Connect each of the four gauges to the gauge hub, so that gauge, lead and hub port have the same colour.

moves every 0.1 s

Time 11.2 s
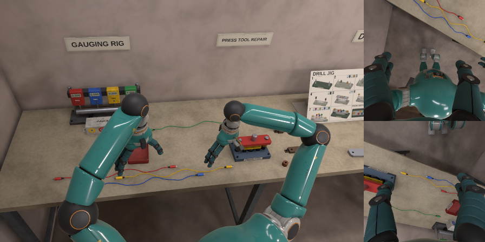C544 R553711423500600501416501446126t500425646i512574647m488574647e625669414 L476680390500600500584500554126t500575645i512426647m488426647e447658332

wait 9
R501500501 L501500500t500499500i500501500m500501500
R503501504 L506502503501502497500t500491500i500509500m500509500
R507502509 L514505506502505493500t500488500i500512500m500512500
R514503518 L526508509503508487500t500489500i500511500m500511500
R520503525 L537508511504510481500t500492500i500511500m500511500
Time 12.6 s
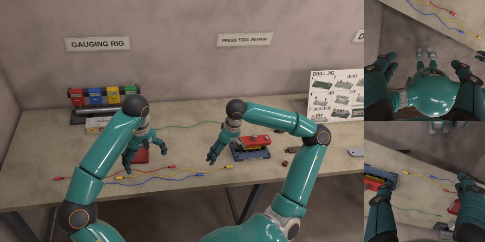C544 R556711427500600501416501446126t500425646i512574647m488574647e627671415 L483682393511599503587489547110t500564646i512437647m488437647e446659333

R525504531 L545505512505511477500t500493500i500511500m500511500
R527505533499501499500 L549502512506511475500t500494500i500511500m500511500
R524505529 L550497510506510473500t500494500i500511500m500511500
R519504523 L549492508506508471500t500494500i500511497m500511497
R513503516 L547486508505505470500t500493500i500511493m500511493
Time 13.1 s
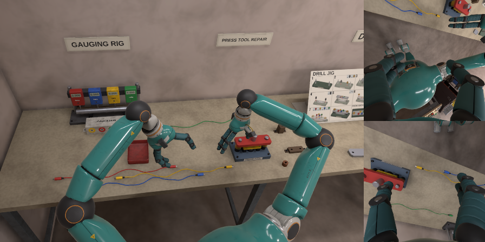C544 R568714444501600499415500447126t500425646i512574647m488574647e634678417 L510682400556582508578444527084t500554646i512454646m488454646e441668340

R507502510 L545481508505503469500t500492500i500512487m500512487
R503500505 L541475509504500468500t500491497i500512486m500512486
R501500501 L536471512503498468500t500491494i500511491m500511491
L528469515502494468500t500491491i500510496m500510496
L521467519500491468500t500490488i500510499m500510499
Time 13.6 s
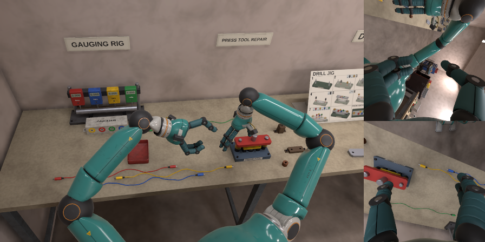C544 R570714446501600499415500447126t500425646i512574647m488574647e634679417 L532666406592537515533408522052t500541641i512472631m488472631e437680346

L511468524498488469500t500489489i500506499m500506499
L503472528496485471500t500491492i500506499m500506499
L494479533493482473500t500493497i500505500m500505500
L487486536491480475500t500494499
L481497539488478478500t500495500i500502500m500502500
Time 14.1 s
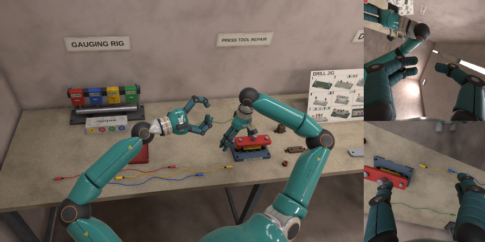C544 R570714446501600499415500447126t500425646i512574647m488574647e634679417 L532652423590490542475408530029t500527629i512481631m488481631e433688348

L477506539485477482500t500493500
L475517536484478487500
L473527533482479490500t500498500
L473536527480480493500t500499499i500502499m500502499
L473542522479481496500t500498500i500501500m500501500
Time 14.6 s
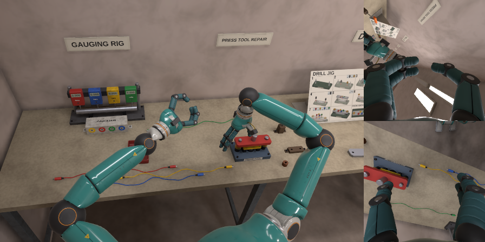C544 R570714446501600499415500447126t500425646i512574647m488574647e634679417 L517664443562490578440430539022t500521629i512482630m488482630e434676338

L475547516479483498500t500498499i500502499m500502499e518465483
L478548510479485500500t500498500i500499500m500499500e521467486
L483544504481488502500e522470488
L487535499485492503500
L489533497486493503500e516483494
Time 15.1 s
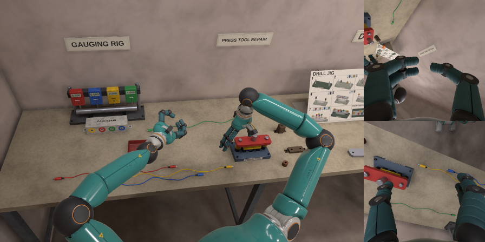C544 R570714446501600499415500447126t500425646i512574647m488574647e634679417 L505688447541519589429445544020t500519629i512482630m488482630e444660332

L490531496487494503500e509490498
L492530494487495503500e504496500
L492530492487496503500e502499500
L492531491487496503500e502499500
L492534487485496504500e501499500
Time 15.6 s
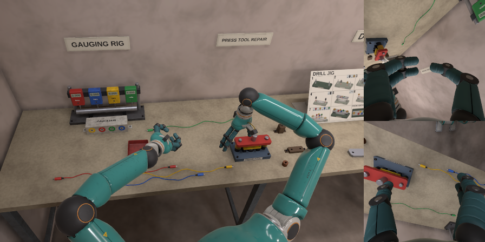C544 R570714446501600499415500447126t500425646i512574647m488574647e634679417 L500705443531542585427453550020t500519629i512482630m488482630e446658331

L491539482482496506500e497503502
L489544476480497507500e488513504
L489546470478498508500e480522506
L489545464477499508500e477528507
L489542460477501508500e478530507
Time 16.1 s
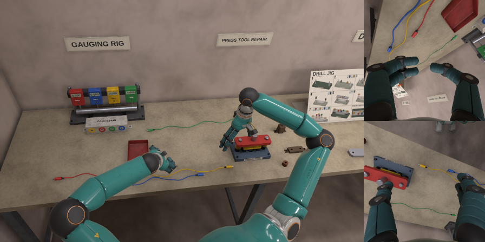C544 R570714446501600499415500447126t500425646i512574647m488574647e634679417 L494730428520575564429466562020t500519629i512482630m488482630e438667333

L489538458477502509500e482527507
L489534455477503510500e490517505
L488530454477504510500e496506502
L488526452477505509500e499501500
L488520454478506509500
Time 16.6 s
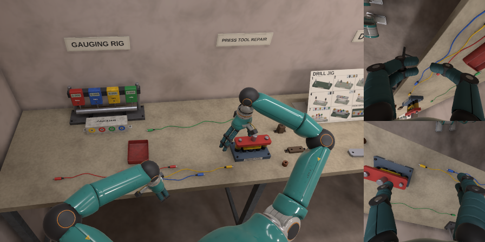C544 R570714446501600499415500447126t500425646i512574647m488574647e634679417 L488748401508597525438485577020t500519629i512482630m488482630e433675334

L489514460481506508500
L491509469486505506500
L493506479490503504500
L496503488494502502500
hold
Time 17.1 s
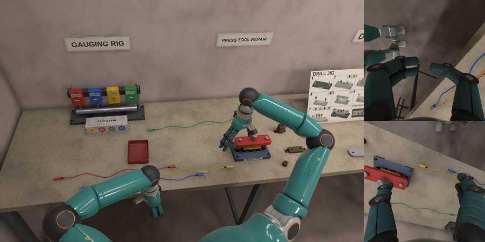C544 R570714446501600499415500447126t500425646i512574647m488574647e634679417 L484753385500600500446500584020t500519629i512482630m488482630e432675334

L500500500
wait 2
B503500496
B513500484
B526499468
B538497453
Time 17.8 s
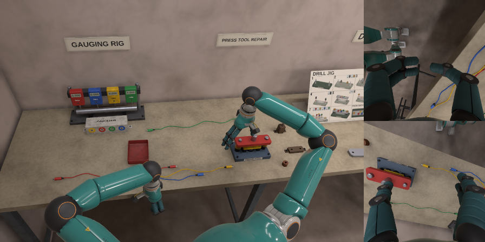C544 R574713449501600500413501451126t500425646i512574647m488574647e637679418 L485753393500600501450500587020t500519629i512482630m488482630e430675345

B547496442
B552495435
B553495433
B552496435
B545497443
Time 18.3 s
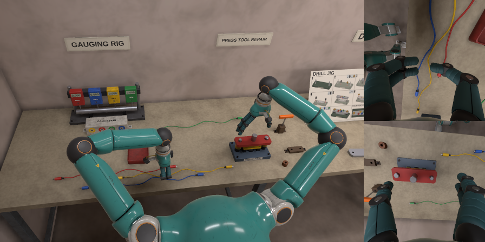C544 R594714467501600499404500473126t500425646i512574647m488574647e648679421 L495753433500600500472500596020t500519629i512482630m488482630e430675399

B536497455
B524498469
B510499486
hold
hold
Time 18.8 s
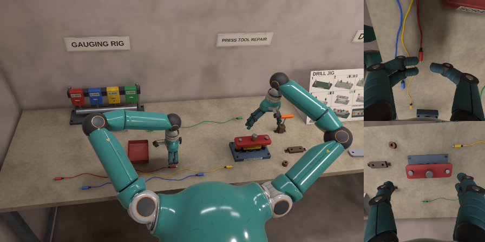C544 R604714473500600499401500483126t500425646i512574647m488574647e653679421 L502753449500600500482500598020t500519629i512482630m488482630e434675422

hold
hold
hold
hold
hold
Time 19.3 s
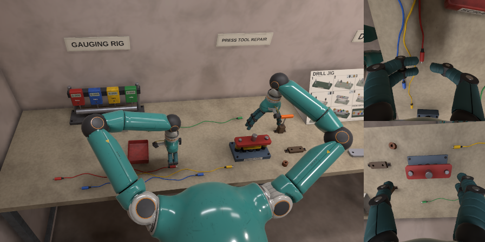C544 R604714472501600499401500483126t500425646i512574647m488574647e653679421 L502753448500600500482500598020t500519629i512482630m488482630e434675421

hold
hold
Le497509504
Le493519508
Le492523509
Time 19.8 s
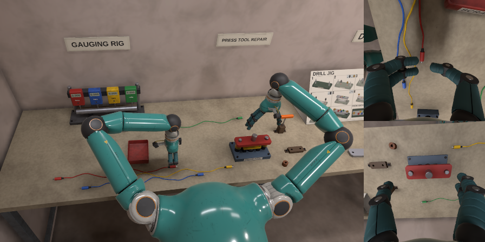C544 R604714472501600499401500483126t500425646i512574647m488574647e653679421 L502753449501600500482500598020t500519629i512482630m488482630e432679423

Le493524509
Le494527510
Le496527510
Le497525509
Le498527509
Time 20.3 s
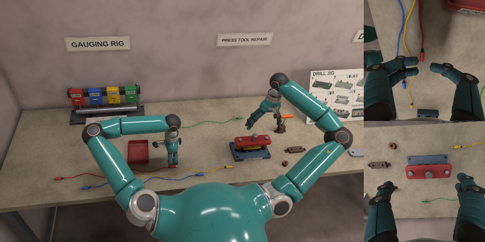C544 R604714472501600499401500483126t500425646i512574647m488574647e653679421 L502753449501600500482500598020t500519629i512482630m488482630e429693428

Le498529509
Le500522507
L500500500
hold
hold
L500501500
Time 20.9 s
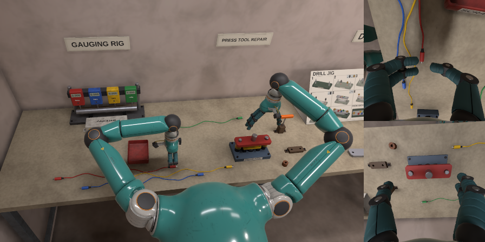C544 R604714472501600499401500483126t500425646i512574647m488574647e653679421 L502753449501600500481500598020t500519629i512482630m488482630e429702430

L500506498
L500513497500501501500
L500522497
L500527497500501500500
L500525499500501500500
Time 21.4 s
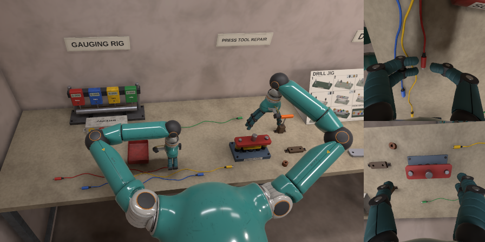C544 R604714472501600499401500483126t500425646i512574647m488574647e653679421 L502762447500600500483500599020t500519629i512482630m488482630e428707431

L500520500
L500514500
L500508499
L500504500
hold
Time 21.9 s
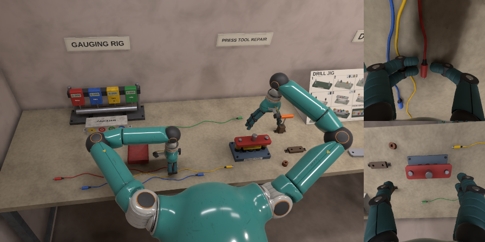C544 R604714472501600499401500483126t500425646i512574647m488574647e653679421 L502769447500600500483500599020t500519629i512482630m488482630e428711432

L500500500
hold
Lt500496500i500504500m500504500
hold
Lt500496500i500504500m500504500
Lt500497500i500505500m500505500
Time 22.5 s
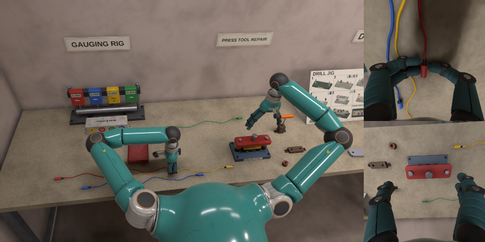C544 R604714472501600499401500483126t500425646i512574647m488574647e653679421 L502769447500600500483500599012t500515629i512486630m488486630e428711432

Lt500497500
Lt500497500i500504500m500505500
Lt500502500i500505500m500499500
Lt500501500i500501500m500501500
Lt500498498i500501499m500502498
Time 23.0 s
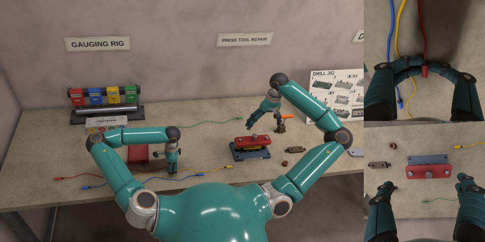C544 R604714472501600499401500483126t500425646i512574647m488574647e653679421 L502769447500600500483500599009t500515630i512490631m488488631e428711432

Lt500495497m500504498
Lt500494497i500502498m500504498
hold
Li500504498m500504498
hold
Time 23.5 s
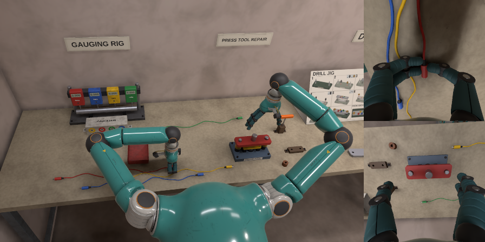C544 R604714472501600499401500483126t500425646i512574647m488574647e653679421 L502769447500600500483500599007t500513628i512490630m488488630e428711432

hold
L499494500t500491495i500507496m500508496
L497487501500499500500t500485491i500512493m500513493
L493478503500495500500t500482488i500515491m500516491
L487472505500491500500e492482489
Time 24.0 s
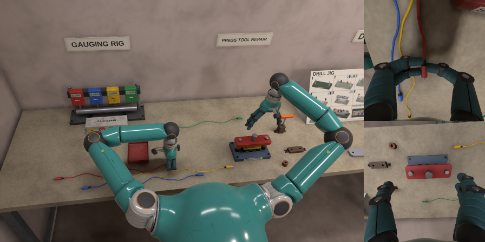C544 R604714472501600499401500483126t500425646i512574647m488574647e653679421 L499761448500600500478500598005t500511628i512491629m488489630e427708430

L475472508500485500500e483481481
L464476511499480500500
L456483514499478500500t500483488m500516490
L453489516500477500500
L452494516500477501500
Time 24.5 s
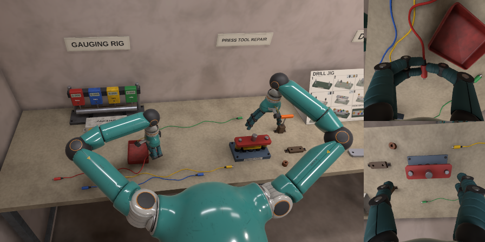C544 R604714472501600499401500483126t500425646i512574647m488574647e653679421 L477751454500600499442501582004t500511628i512491629m488489630e415702416

L451497516500477501500
L451500516500477501500
L451501515500477500500e487498477
L452502516500477500500e490499481
L452503517500477501500e492501485
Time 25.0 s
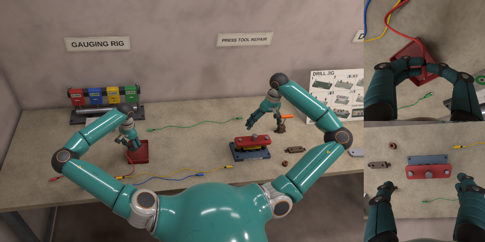C544 R604714472501600499401500483126t500425646i512574647m488574647e653679421 L450752462500600499413501549004t500511628i512491629m488489630e407702403

L452504517500477501500e494502489
L452504518500477501500e496501492
L452506519500477501500
L454507520501478501500
L459509520501479500500
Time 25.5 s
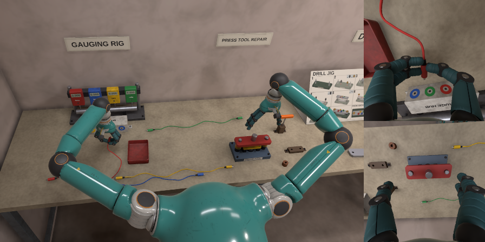C544 R604714472501600499401500483126t500425646i512574647m488574647e653679421 L424755472500600499400500507004t500511628i512491629m488489630e406703400

L464511520500481500500
L474513521500486501500
L483515520500492501500
L491513515500496501500
L497509510
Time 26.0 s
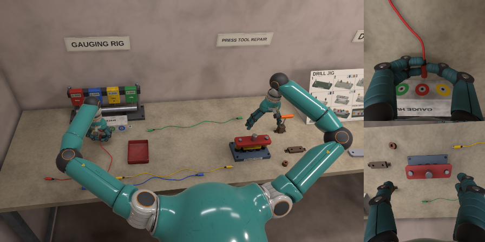C544 R604714472501600499401500483126t500425646i512574647m488574647e653679421 L413762481500600498401500488004t500511628i512491629m488489630e408707407

L500504505
L500501501
L500500500
hold
L500500501
L501499505500501500500
L501499509500502500500
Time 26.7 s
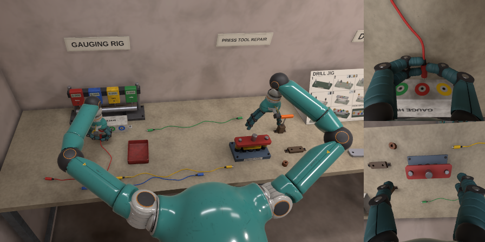C544 R604714472501600499401500483126t500425646i512574647m488574647e653679421 L413762483500600498401500489004t500511628i512491629m488489630e409708409

L501499513
L500499515500501500500
L500499513
L499500510
L499500509
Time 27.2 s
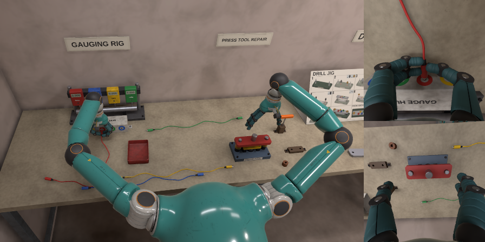C544 R604714472501600499401500483126t500425646i512574647m488574647e653679421 L413762490500600498400500491004t500511628i512491629m488489630e414709416

L499500509e506498508
L499499510e507497508
L499500511
hold
hold
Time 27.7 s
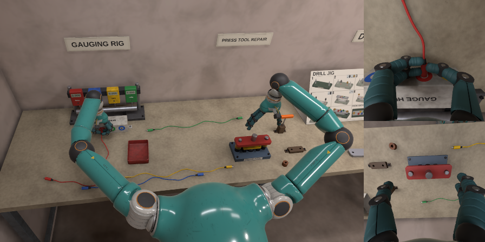C544 R604714472501600499401500483126t500425646i512574647m488574647e653679421 L412762492500600497400500491004t500511628i512491629m488489630e416709419

hold
L500499503
L500499501
L500500500
L500500499
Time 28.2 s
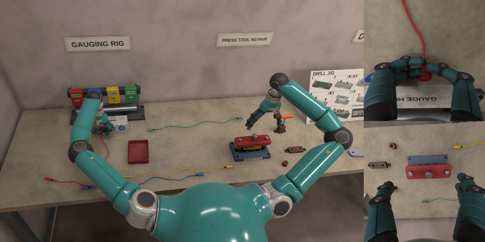C544 R604714472501600499401500483126t500425646i512574647m488574647e653679421 L412762492500600498400500491004t500511628i512491629m488489630e415709418

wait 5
L500499499
hold
hold
Lt500485489i500513493m500515492
Lt500493495i500505497m500506496
Lt500504500i500495500m500497499
Lt500508502i500491501m500493500
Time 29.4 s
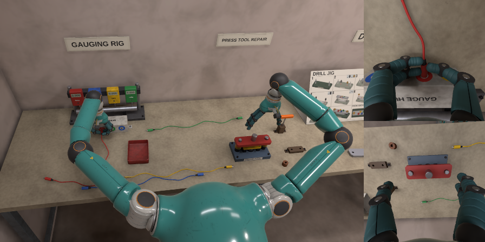C544 R604714472501600499401500483126t500425646i512574647m488574647e653679421 L412762492500600498400500491008t500513629i512489630m488487630e415709418

L500500499t500508502i500491501m500493500
Lt500506501
Lt500502500i500498501
Lm500500501
hold
Lm500501500
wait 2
L500496499
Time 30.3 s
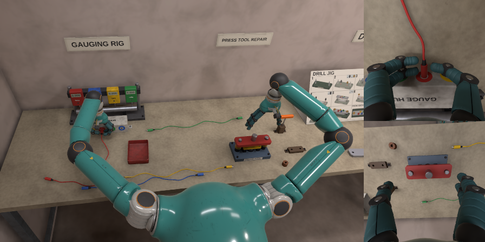C544 R604714472501600499401500483126t500425646i512574647m488574647e653679421 L412762492500600498400500491021t500520630i512482631m488482631e415709418

L501489495
L507481490500497500500
L516475485500492500500
L524476483500486500500
L531483485500479499500
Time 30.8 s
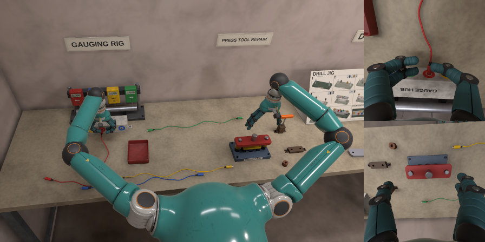C544 R604714472501600499401500483126t500425646i512574647m488574647e653679421 L419752486500600499402500479021t500520630i512482631m488482631e412704413

L535491488500474499500
L536495491500472500500e501492499
L537497494499472500500
L539498498499472499500
L538499503500472500500
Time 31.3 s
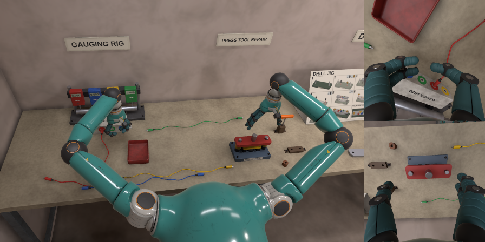C544 R604714472501600499401500483126t500425646i512574647m488574647e653679421 L439749482501600499425500434021t500520630i512482631m488482631e413702413

L537499509500472500500
L535498514500472500500
L533498518500472500500
L531499521500473500500e524495522
L530499524501472500500
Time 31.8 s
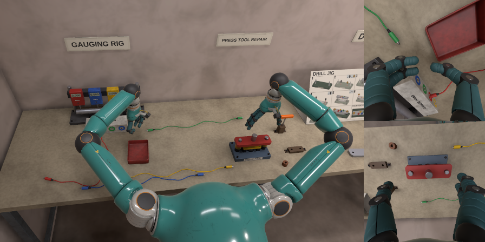C544 R604714472501600499401501483126t500425646i512574647m488574647e653679421 L458748491500600499469499405021t500520630i512482631m488482631e424700425

L528499525501472500500
L528501526500473500500
L525503524500476500500
L521505520501480500500
L515508514501485500500
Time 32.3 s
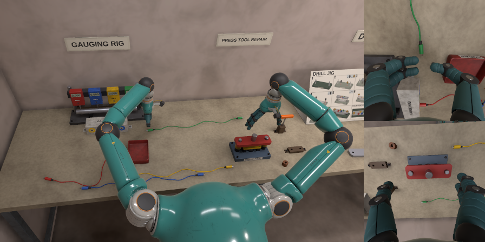C544 R604714472501600499401501483126t500425646i512574647m488574647e653679421 L472749504500600499515499401021t500520630i512482631m488482631e439701437

L508511508501491500500
L503510503
L501505500500499500500
L500501500
hold
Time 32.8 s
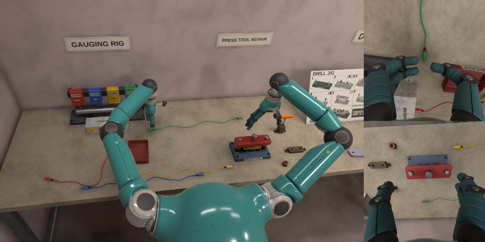C544 R604714472501600499401500483126t500425646i512574647m488574647e653679421 L474753506500600500524500403021t500520630i512482631m488482631e442703439

hold
hold
hold
L500500501
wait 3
L501506499
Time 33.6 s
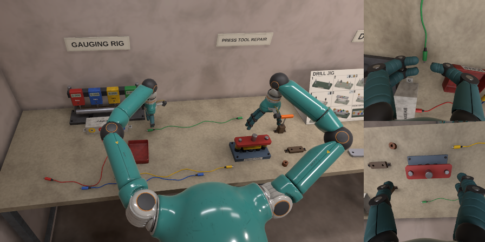C544 R604714472501600499401500483126t500425646i512574647m488574647e653679421 L474753507500600500524500403021t500520630i512482631m488482631e442703439

L503513499
L503522500
L502527500e498509501
L501526500
L500520499
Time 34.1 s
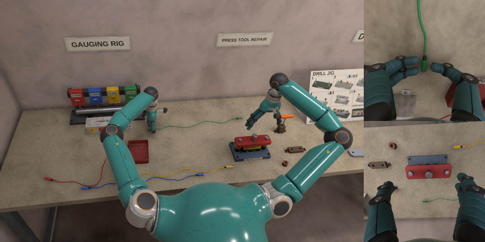C544 R604714472501600499401500483126t500425646i512574647m488574647e653679421 L475765506500600500524500403021t500520630i512482631m488482631e441707440

L500514499
L500508500
L500504501
hold
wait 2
Lt500495500i500506500m500505500
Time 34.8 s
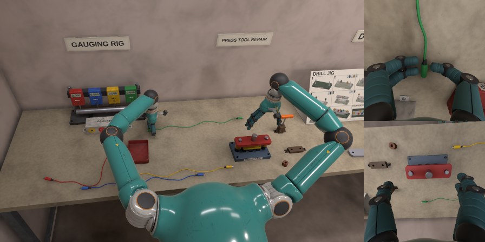C544 R604714472501600499401500483126t500425646i512574647m488574647e653679421 L475769506500600500524500403021t500520630i512482631m488482631e441710440

hold
Lt500495500i500506499m500505500
Lt500496500i500506499m500505500
Lt500497500i500506500m500505500
Lt500502500i500505500m500500499
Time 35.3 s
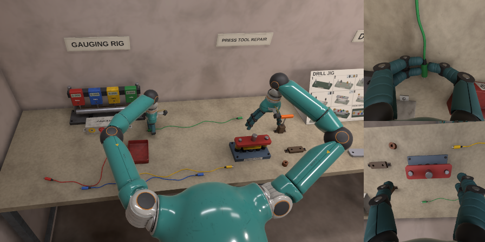C544 R604714472501600499401500483126t500425646i512574647m488574647e653679421 L475768506500600500524500403008t500514630i512490631m488488631e441710440

Lt500500498i500500499m500501499
Lt500496497i500502498m500503498
Lt500493497i500503498m500505499
Li500504498m500505498
Lm500505498
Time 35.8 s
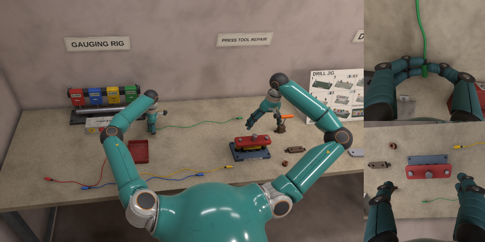C544 R604714472501600499401500483126t500425646i512574647m488574647e653679421 L475768506500600500524500403006t500513629i512491630m488489631e441710440

Lt500495497
Li500504498
hold
hold
L499493499t500490495i500508496m500509496
